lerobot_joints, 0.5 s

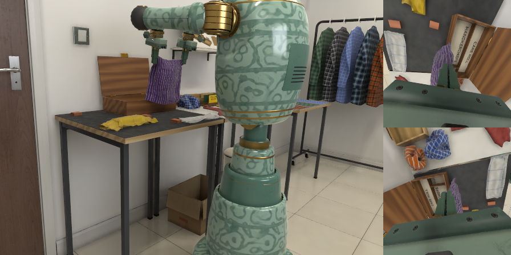R joints 135 14 -144 87 -68 60 119, 564 -149 1084, 20 0 -98, -98 0 -20, 2. L joints 97 19 -83 79 115 -107 4, 571 64 1082, 21 -7 -98, 98 0 21, 2. Torso joints 358. Base. Camera -597 1108 1094, 64 -74 -22, -75 -66 4
{"right_j1.pos": 135.3, "right_j2.pos": 14.3, "right_j3.pos": -143.8, "right_j4.pos": 87.1, "right_j5.pos": -67.8, "right_j6.pos": 60.1, "right_j7.pos": 119.5, "right_grip.pos": 2, "left_j1.pos": 97.1, "left_j2.pos": 18.5, "left_j3.pos": -82.6, "left_j4.pos": 79.4, "left_j5.pos": 115.2, "left_j6.pos": -107.1, "left_j7.pos": 3.9, "left_grip.pos": 2, "t1.pos": 357.6, "forward.pos": 0.0, "left.pos": 0.0, "turn_left.pos": 0.0}

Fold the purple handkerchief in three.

{"right_j1.pos": 133.5, "right_j2.pos": 17.0, "right_j3.pos": -140.4, "right_j4.pos": 87.2, "right_j5.pos": -73.2, "right_j6.pos": 62.8, "right_j7.pos": 120.5, "right_grip.pos": 3, "left_j1.pos": 97.0, "left_j2.pos": 19.2, "left_j3.pos": -82.6, "left_j4.pos": 79.8, "left_j5.pos": 115.2, "left_j6.pos": -107.1, "left_j7.pos": 3.7, "left_grip.pos": 3, "t1.pos": 358.5, "forward.pos": 0.0, "left.pos": -0.1, "turn_left.pos": 0.0}
